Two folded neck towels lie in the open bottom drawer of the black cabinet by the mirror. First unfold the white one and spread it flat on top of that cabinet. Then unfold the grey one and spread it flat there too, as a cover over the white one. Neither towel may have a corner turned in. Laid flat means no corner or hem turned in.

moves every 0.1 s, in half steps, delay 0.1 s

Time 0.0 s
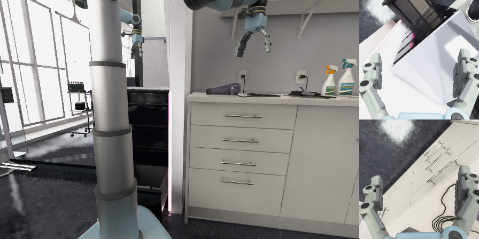C512 R577464429500600499440501580104e515427384 L430451541500600500440500580104e356371521

hold
L499506499500496500500
L497518497500492500500
L496528496499488499500
L495534494500486497500
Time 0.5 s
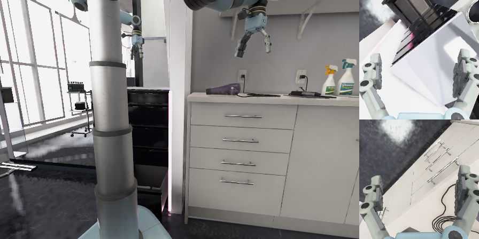C512 R577464429500600499440501580104e515427384 L430454540500600500437501578104e355375519

L495540491500482497500
L495544489499480499500
L496548484497478500500
L496550481497478500500
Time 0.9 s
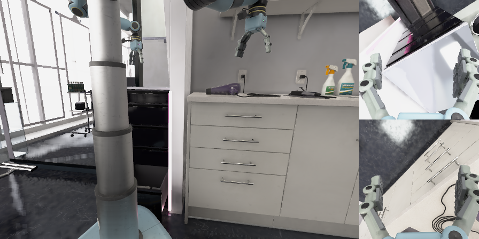C512 R577464429500600499440501580104e515427384 L429462539502600499427502568104e354385514

L498554477499478501500
L498556472499476501500
L501556466497476500500
L503556462496476501500
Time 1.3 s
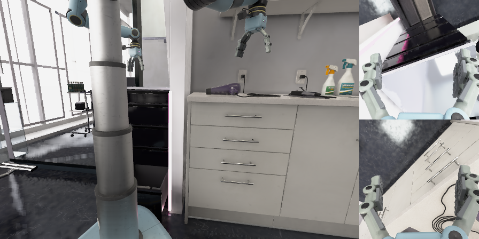C512 R577464429500600499440501580104e515427384 L428474533502600497416504555104e355401505

L504556458494476503500
L507554455494476503500
L509552451493476504500
L512548448494478505500
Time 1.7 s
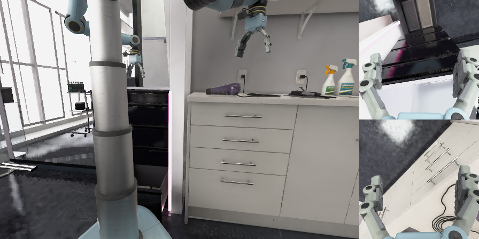C512 R577464429500600499440501580104e515427384 L430486525501600493408504539104e358414493

L512546448494480505500
L513542447493480504500
L514536448493482504500
L514532451494484505500
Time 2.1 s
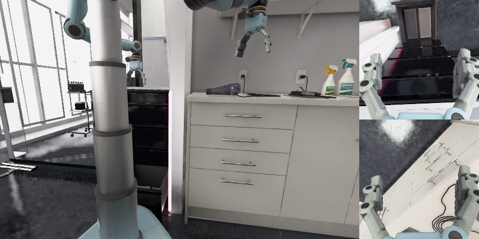C512 R577464429500600499440501580104e515427384 L433496514499599487403503524104e364425481

L516528455494486505500
L514522459494488503500
L508514471496492501500
hold
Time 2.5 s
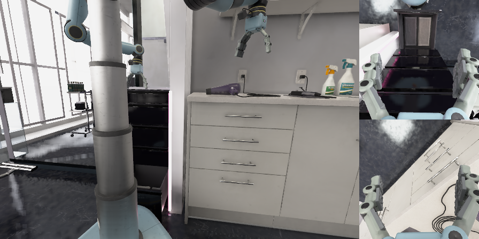C512 R577464429500600499440501580104e515427384 L436501504498599483401500514104e370432470

R499498499 L500502497
L500500500
hold
R500502500 L500500500
